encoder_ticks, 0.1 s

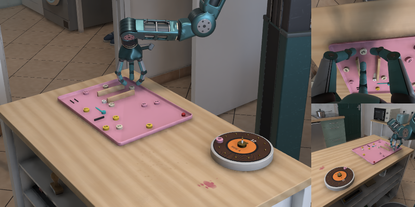R joints 2 17 79 -40 -99 -88, 466 -81 41, 0 0 -100, 16 99 0, 41, tips 0 -29 152, 25 14 153, -25 14 153. Torso joints 761. Base. Camera 684 1746 860, -15 -88 -45, -98 18 -2
2065,2240,2950,1588,917,1047,41,0,-29,152,25,14,153,-25,14,153,761,0,0,2048

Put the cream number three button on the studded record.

2064,2241,2916,1591,941,1068,31,0,-25,153,20,11,153,-21,11,153,761,0,0,2048
